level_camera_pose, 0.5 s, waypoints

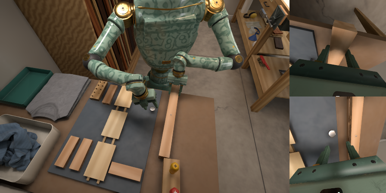R 11 661 424, 34 94 3, 94 -33 -6, 52. L 162 727 564, -8 93 -35, 97 0 -25, 50. Base. Camera 1569, -3 80 60, 100 3 0
R503665356534594503594467494052 L540682391492593465597500475050 B500500500

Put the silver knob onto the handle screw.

R501674351499600500597501476052 L540682391491593465597500475040
